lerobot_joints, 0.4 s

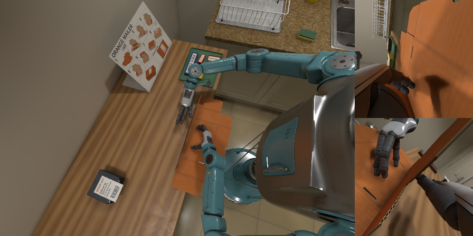R joints 55 30 -57 62 102 -62 -80, 536 -133 936, 12 20 -97, 3 98 21, 30, tips 58 103 74, 27 143 97, 4 153 102. L joints 57 31 -93 107 15 -36 -2, 433 -4 916, 63 -5 -78, 4 100 -4, 92, tips 15 6 124, 21 -101 125, 4 -100 125. Torso joints 406. Base. Camera 398 228 1762, 18 -34 -92, -94 -32 -7
{"right_j1.pos": 55.1, "right_j2.pos": 29.7, "right_j3.pos": -56.8, "right_j4.pos": 62.5, "right_j5.pos": 102.3, "right_j6.pos": -61.8, "right_j7.pos": -79.8, "right_grip.pos": 31, "right_thumb_x.pos": 58.3, "right_thumb_y.pos": 103.4, "right_thumb_z.pos": 73.6, "right_index_x.pos": 26.7, "right_index_y.pos": 143.5, "right_index_z.pos": 97.1, "right_middle_x.pos": 4.0, "right_middle_y.pos": 153.4, "right_middle_z.pos": 102.3, "left_j1.pos": 56.8, "left_j2.pos": 31.3, "left_j3.pos": -92.9, "left_j4.pos": 107.2, "left_j5.pos": 14.7, "left_j6.pos": -35.6, "left_j7.pos": -2.0, "left_grip.pos": 96, "left_thumb_x.pos": 14.7, "left_thumb_y.pos": 6.3, "left_thumb_z.pos": 124.2, "left_index_x.pos": 21.2, "left_index_y.pos": -100.9, "left_index_z.pos": 125.3, "left_middle_x.pos": 3.9, "left_middle_y.pos": -100.2, "left_middle_z.pos": 125.3, "t1.pos": 405.5, "forward.pos": 0.0, "left.pos": 0.0, "turn_left.pos": 0.0}

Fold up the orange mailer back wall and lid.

{"right_j1.pos": 51.8, "right_j2.pos": 26.2, "right_j3.pos": -50.9, "right_j4.pos": 49.8, "right_j5.pos": 107.0, "right_j6.pos": -56.0, "right_j7.pos": -79.8, "right_grip.pos": 33, "right_thumb_x.pos": 59.9, "right_thumb_y.pos": 101.9, "right_thumb_z.pos": 74.3, "right_index_x.pos": 26.7, "right_index_y.pos": 143.6, "right_index_z.pos": 97.0, "right_middle_x.pos": 4.0, "right_middle_y.pos": 152.7, "right_middle_z.pos": 102.9, "left_j1.pos": 56.0, "left_j2.pos": 31.2, "left_j3.pos": -93.0, "left_j4.pos": 105.6, "left_j5.pos": 14.7, "left_j6.pos": -34.3, "left_j7.pos": -1.6, "left_grip.pos": 79, "left_thumb_x.pos": 27.7, "left_thumb_y.pos": -7.7, "left_thumb_z.pos": 127.2, "left_index_x.pos": 23.2, "left_index_y.pos": -91.9, "left_index_z.pos": 127.3, "left_middle_x.pos": 3.9, "left_middle_y.pos": -100.5, "left_middle_z.pos": 125.3, "t1.pos": 404.9, "forward.pos": -0.1, "left.pos": -0.1, "turn_left.pos": 0.0}
